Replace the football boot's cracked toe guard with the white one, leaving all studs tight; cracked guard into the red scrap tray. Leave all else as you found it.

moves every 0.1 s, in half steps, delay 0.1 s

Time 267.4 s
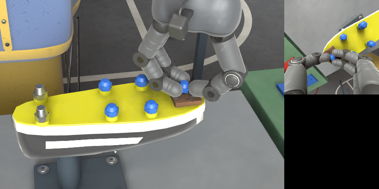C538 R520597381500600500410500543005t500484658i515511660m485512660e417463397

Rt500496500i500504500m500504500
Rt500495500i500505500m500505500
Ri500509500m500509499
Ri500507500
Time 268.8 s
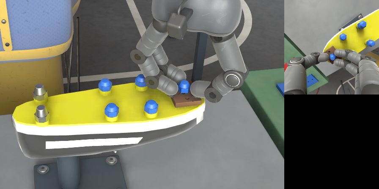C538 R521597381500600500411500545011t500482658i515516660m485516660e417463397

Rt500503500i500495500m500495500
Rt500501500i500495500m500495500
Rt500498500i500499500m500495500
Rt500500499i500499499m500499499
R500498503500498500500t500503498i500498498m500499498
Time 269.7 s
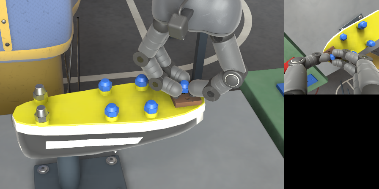C538 R521597381500600500410500544004t500485658i515511660m485512660e417463397

Rt500496500i500503500m500502500
Rt500495500i500504500m500504500
Rt500495500i500505500m500505500
Rt500496500i500508500m500509500
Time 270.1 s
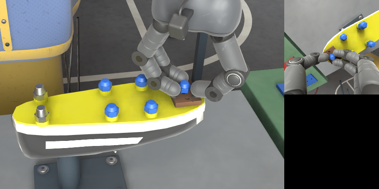C538 R521597381500600500410500543011t500480658i515514660m485514660e417463397

Rt500498500i500506500m500507500
R500498503m500504500
hold
Rm500499500
hold
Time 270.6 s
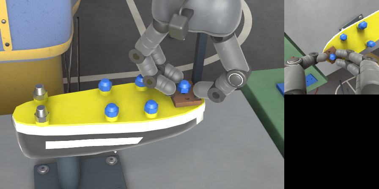C538 R521597381500600500410500543021t500477658i515521660m485521660e417463397

R500498503498504499500
R500498503498506499500t500505501i500496500m500496500
R499498502500504500500i500495500m500495500
Rt500505500i500495500m500495500
Rt500504500i500495500m500495500
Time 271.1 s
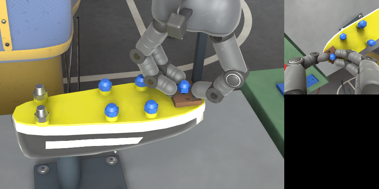C538 R521597381500600500411500546013t500482659i515517660m485517660e417464396

Rt500503500i500495500m500495500
Rt500503500i500495500m500495500
Rt500499500i500495500m500494500
R500498503i500499499m500494499
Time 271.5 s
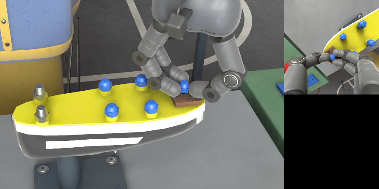C538 R521597381500600500411500546005t500484659i515512661m485512661e417464396

R500498503t500502499i500499499m500499499
R500498503500498500500t500505497i500498498m500499498
R502498501500496500500t500506497i500496498m500498498
R500498503500496500500t500504498i500497499
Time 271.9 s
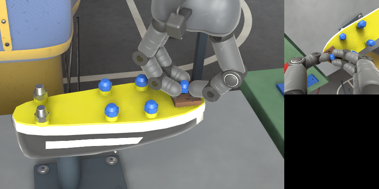C538 R521597381500600500411500545005t500484659i515511660m485511661e416464396

Rt500501500i500499500m500499500
Rt500498500i500501500m500501500
Rt500496500i500503500m500502500
Rt500495500i500504500m500504500
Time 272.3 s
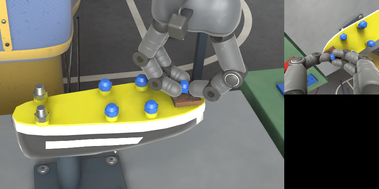C538 R521597381500600500410500544006t500484659i515512660m485512661e417463396

Rt500495500i500505500m500505500
Rt500496500i500509500m500508500
Ri500506500
hold
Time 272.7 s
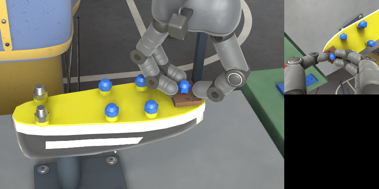C538 R521597381500600500410500544020t500478659i515520660m485519661e417463396

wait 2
R500498500
R500498500500504500500t500506500i500495500m500495500
hold
R499498502t500506500i500495500m500494500
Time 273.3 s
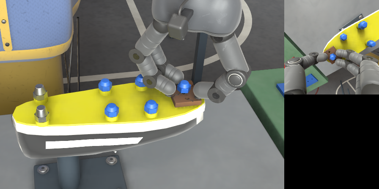C538 R521597381500600500411500545016t500480659i515519660m485519661e417464396

Rt500504500i500494500m500494500
Rt500503500i500495500m500494500
Rt500498500i500494500m500494500
Ri500494499m500494499
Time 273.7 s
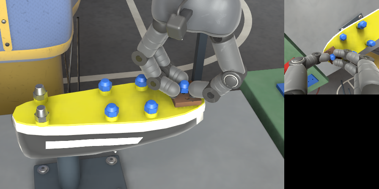C538 R521597380500600500411500545007t500484659i515513661m485514661e416464396

Rt500500499i500499499m500498498
Rt500503499i500499499m500498498
R502498501500498500500t500505498i500498498m500497497
Rt500505498i500497498m500495498
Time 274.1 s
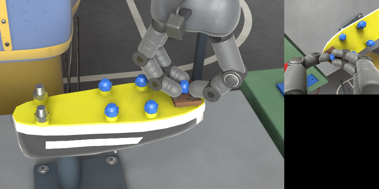C538 R520597381500600500411500545006t500483659i515511660m485512661e416464396

R500498500499496502500t500503498m500496498
Rt500501500i500499500m500499500
Rt500498500i500501500m500501500
Rt500497500i500503500m500503500
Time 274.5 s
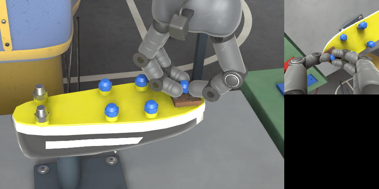C538 R521597381500600500410500543004t500485658i515510660m485512661e417463397

R499498502t500495500i500504500m500504500
Rt500495500i500505500m500505500
Rt500496500i500508500m500508499
Rm500508499
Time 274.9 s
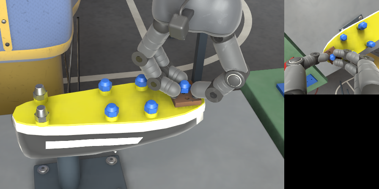C538 R521597380499600500410500543013t500480658i515514660m485516661e417463397

R500498503m500504500
hold
Rm500499500
hold
R500498503500502500500m500499500
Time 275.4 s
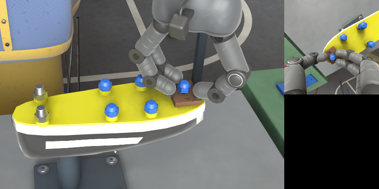C538 R521597380499600500410500543021t500478658i515520660m485522660e417463397

R499496504500504500500t500505500i500496500m500496500
Ri500495500m500495500
R500498503498502499500i500495500m500495500
Rt500503500i500495500m500495500
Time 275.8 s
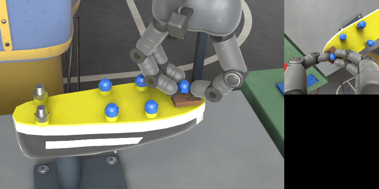C538 R521597381500600500411500545012t500482658i515516660m485517660e417463397

Rt500503500i500495500m500495500
Rt500503500i500495500m500495500
Rt500504500i500495500m500495500
Rt500498500i500501500m500495500
Rm500494500
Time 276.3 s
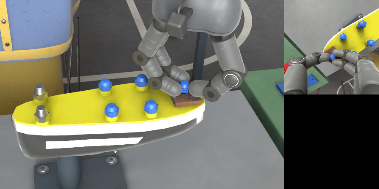C538 R521597381500600499411500545005t500485659i515512661m485511661e417463397

R500498503500498500500t500502499i500498499m500499499
R500498503500496500500t500505498i500495498m500498497
Rt500506498m500498497
R500498500500498500500t500502498i500499498m500500498
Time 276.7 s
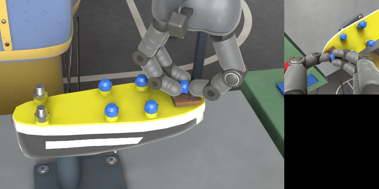C538 R521597381500600499410500544004t500485658i515512660m485510660e417463397

Rt500497500i500505500m500506500
Rt500493500i500508500m500509500
Rt500493501i500508501m500509501
Ri500506500
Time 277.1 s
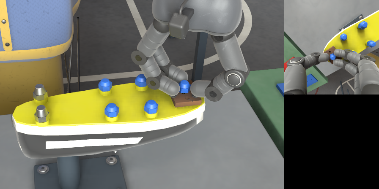C538 R521597381500600500410500543016t500480658i515518660m485518660e417463397

Ri500502500m500503500
Rm500501500
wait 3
R499498504500504500500
R499498504500506500500t500505500i500496500m500496500
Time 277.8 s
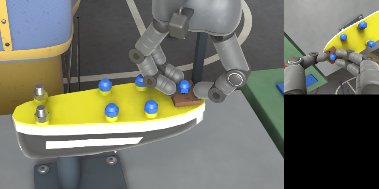C538 R521597381500600500410500543021t500477659i515520660m485521660e417463397

Rt500506500i500495500m500495500
R499498502500502500500i500495500m500495500
Rt500504500i500495500m500495500
Rt500503500i500495500m500495500
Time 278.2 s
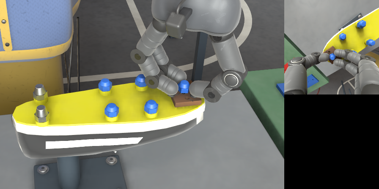C538 R520597381500600500411500546011t500483659i515516660m485516660e417464396

R500498503t500498500i500495500m500495500
Rt500498499i500495500m500495500
Ri500500499m500494500
Rt500502499i500499499m500499499
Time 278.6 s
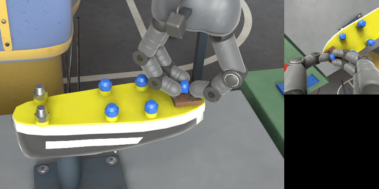C538 R520597381500600500411500546007t500482659i515511661m485511661e417464396

R502498501500496500500t500504498i500498498m500499498
Rt500505498i500496498m500498497
R500498503500496500500t500502499i500498499m500498499
Rt500499500i500499500m500499500
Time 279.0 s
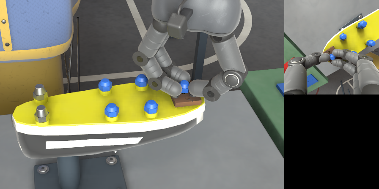C538 R521597381500600500410500544004t500484658i515511660m485510660e417464396

R499496502500498500500t500498501i500501501m500501501
Rt500497500i500503500m500502500
Rt500496500i500504500m500504500
Rt500495500i500505500m500505500
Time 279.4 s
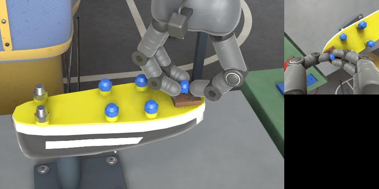C538 R520597381500600500410500543008t500482658i515513660m485512660e417463396

Ri500507500m500510500
Rm500507500
R500498503
hold
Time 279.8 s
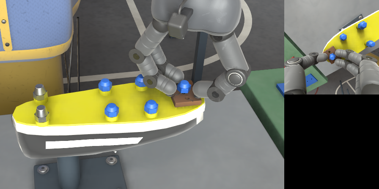C538 R521597381500600500410500543021t500477658i515520660m485521660e417463397

Rt500501500
Rt500501500
R499500502500504500500
R500500500500506500500t500504500i500496500m500495500
R502498501500506500500t500505500i500495500
Ri500495500m500495500
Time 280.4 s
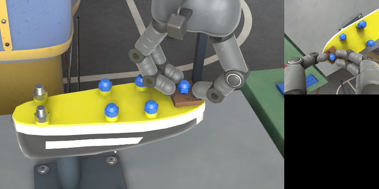C538 R521597380500600500411500546016t500480658i515519660m485519660e417464396

Rt500503500i500495500m500494500
Rt500503500i500495500m500495500
Rt500503500i500495500m500495500
Rt500504500i500500499m500494499
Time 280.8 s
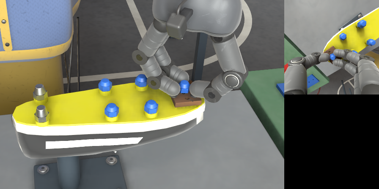C538 R521597381500600500411500547006t500484659i515513661m485512661e417464396

Rt500499500i500499499m500497499
R499498502500498500500t500501499i500498499
R499500502500496500500t500502498i500496499m500498498
R500498503500496500500
R500498503500496500500m500498499
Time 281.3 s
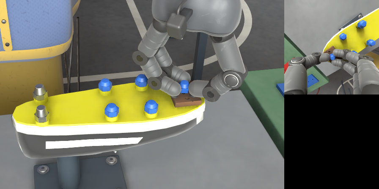C538 R521597381500600500411500545005t500485658i515512660m485511660e417464396

Rt500501500i500499500m500499500
R499498502500498500500t500499500i500501500m500501500
Rt500497500i500503500m500502500
Rt500496500i500504500m500504500
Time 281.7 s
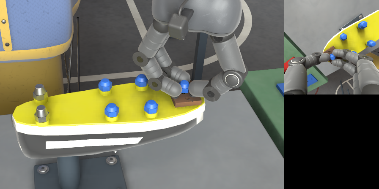C538 R521597381500600500410500543006t500484658i515512660m485511660e417464396

Rt500495500i500505500m500505500
Rt500496500i500507500m500510500
Ri500505500m500507500
R500498503m500504500
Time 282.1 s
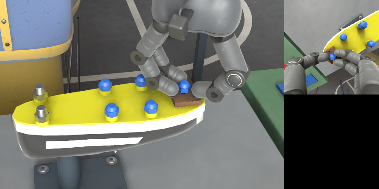C538 R521597381500600500410500543016t500479658i515517660m485517660e417464396

hold
hold
R500498503500504500500
R499496502500506500500t500505500i500495500m500495500
Rt500506500
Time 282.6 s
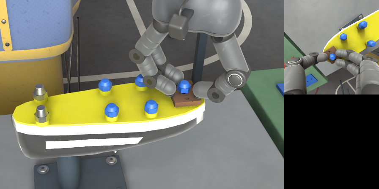C538 R521597381500600500411500545020t500478658i515520660m485521660e417464396

R500498503498502499500i500495500m500495500
R500498503t500504500i500495500m500495500
Ri500495500m500495500
Rt500498500i500495500m500495500
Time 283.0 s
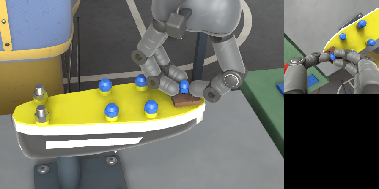C538 R521597381500600500411500546009t500484658i515515660m485515660e416464396

Ri500499500m500495500
Rm500494500
Rt500502500i500498499m500499499
R502498501500496500500t500505499i500496498m500498498
Rt500506498i500495498m500497497
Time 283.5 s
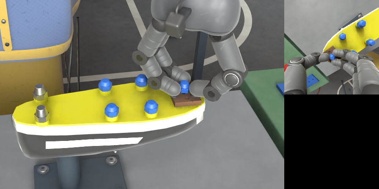C538 R521597381500600500411501545005t500484659i515512660m485511661e416464396

R502498501500496500500t500503498i500497498m500498498e507498508
Rt500499500i500499500m500499500e507498508
Rt500497500i500501500m500501500
Rt500496500i500503500m500502500
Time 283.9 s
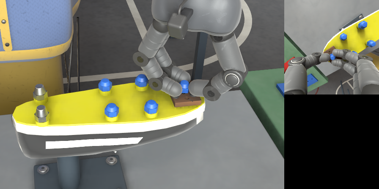C538 R521597381500600500410500544005t500484658i515511661m485511661e417463397

Rt500495500i500504500m500504500
Rt500495500i500505500m500504500
Ri500509500m500510500
Ri500507499m500509499
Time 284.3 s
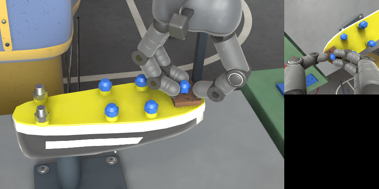C538 R521597381500600500410500544015t500479658i515516661m485515661e417463397

Ri500503499m500505499
Rm500501500
Ri500499500m500499500
hold
R498498503500502500500
R496498502500504500500t500504500i500496500m500496500
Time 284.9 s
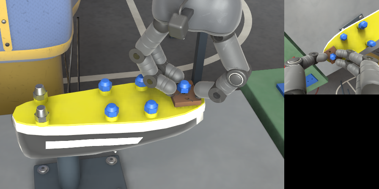C538 R521597381500600500410500544021t500477658i515520660m485521660e417463397

R499498502500504500500t500505500i500495500m500495500
R499498502m500495500
Rt500503500i500495500m500495500
Rt500503500i500495500m500495500
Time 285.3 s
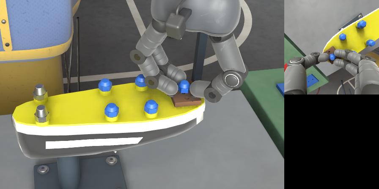C538 R520597381500600500411500546012t500482658i515516660m485516660e416463397

Rt500503500m500495500
Rt500499500i500495500m500495500
Ri500495500m500495500
Ri500499500m500495500
R502498501500498500500t500503499m500499499
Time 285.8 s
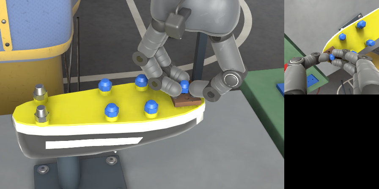C538 R520597381500600500411500546006t500482658i515510660m485511661e416463397

R502498501500496500500t500505498i500500499m500499498
R502498501500496500500i500499499
Rt500500499i500499500m500499500
Rt500497501i500500501m500500501
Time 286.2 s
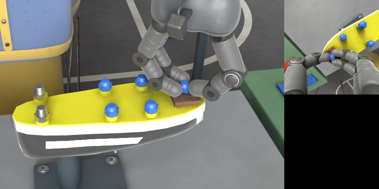C538 R520597381500600500410500544004t500484658i515511660m485511660e416463397

Rt500495501i500502500m500501501
Rt500495501i500503500m500503500
Rt500494500i500505500m500504500
Ri500510500m500511499
Rt500499500i500507500m500510499
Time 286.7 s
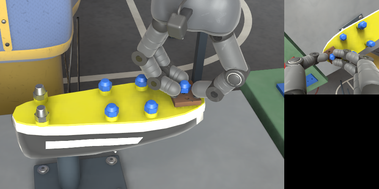C538 R521597381500600500410500544013t500478659i515514660m485514661e416463397

Rt500501500m500505499
hold
Rt500501500m500499500
Rm500499500
R499498502500502500500
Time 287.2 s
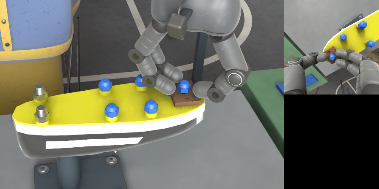C538 R520597381500600500410500544021t500478659i515520660m485521660e416463397

R500498503500506500500t500505500i500495500m500496500
Rm500495500
Ri500494500m500495500
R499498502499502502500t500503500i500494500m500495500
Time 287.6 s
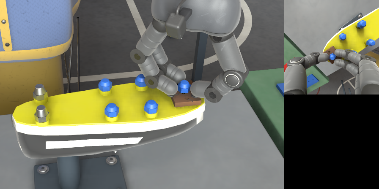C538 R521597381500600500411500546012t500482659i515516660m485517660e416463397

Rt500503500i500494500m500495500
R500498503500500500500t500503500i500494500m500495500
Rt500499500i500494500m500495500
Ri500499499m500495500
